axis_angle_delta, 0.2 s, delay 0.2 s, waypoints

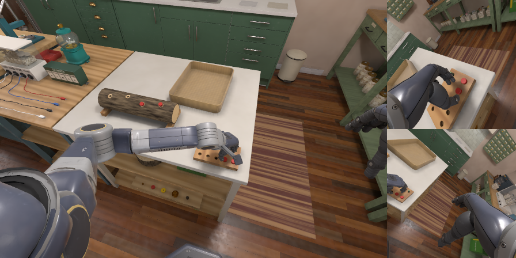R 402 -259 364, 0 0 -100, 100 0 0, 96, tips 15 -12 123, 21 106 124, 4 106 125, -13 107 122, -28 104 102. L 504 -4 63, 0 0 -100, -85 53 0, 35, tips 15 -22 124, 23 -72 125, 7 -72 125, -10 -41 66, -21 -39 59. Camera 108 20 669, 62 18 -77, 27 -96 0

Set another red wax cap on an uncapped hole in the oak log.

right position: 0.0 0.0 0.0; rotation: -0.41 -0.91 -0.11 0.1
left position: 0.0 0.2 -2.0; rotation: -0.65 -0.70 -0.28 0.3; gripper: 2.6; thumb: 0.0 -0.4 0.0; index: 0.0 0.5 0.0; middle: 0.0 0.5 0.0; ring: 0.0 0.0 0.0; little: 0.0 0.0 0.0
